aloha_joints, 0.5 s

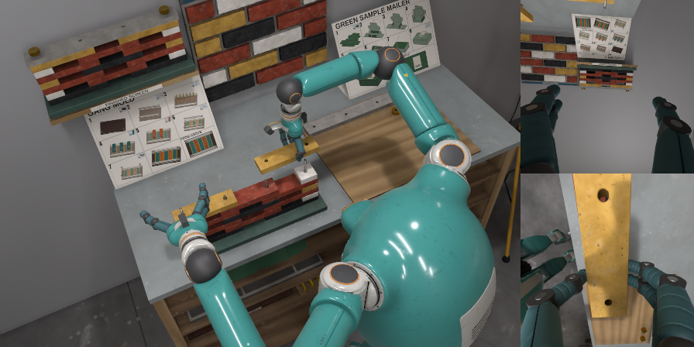R joints 116 54 -82 97 113 -91 93, 448 -98 243, 0 0 -100, 90 -44 0, 49, tips 0 -33 145, 12 33 147, -12 33 146. L joints 93 130 -61 125 -51 26 83, 433 348 460, 88 -41 -24, 42 91 0, 126, tips 0 75 145, 12 -74 147, -12 -74 147. Torso joints 476. Base. Camera -280 718 1421, 48 -44 -76, -75 -65 -10
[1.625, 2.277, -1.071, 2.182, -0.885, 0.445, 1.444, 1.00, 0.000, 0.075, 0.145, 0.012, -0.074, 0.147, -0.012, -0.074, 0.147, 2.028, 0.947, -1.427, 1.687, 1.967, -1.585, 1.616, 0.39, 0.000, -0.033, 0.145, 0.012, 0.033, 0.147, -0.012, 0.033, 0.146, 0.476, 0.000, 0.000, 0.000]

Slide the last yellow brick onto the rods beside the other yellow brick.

[1.626, 2.277, -1.072, 2.182, -0.884, 0.445, 1.443, 1.00, 0.000, 0.075, 0.145, 0.012, -0.074, 0.147, -0.012, -0.074, 0.147, 2.022, 0.886, -1.423, 1.717, 1.955, -1.552, 1.694, 0.28, 0.000, 0.001, 0.131, 0.012, 0.004, 0.138, -0.012, 0.004, 0.137, 0.476, 0.000, 0.000, 0.000]
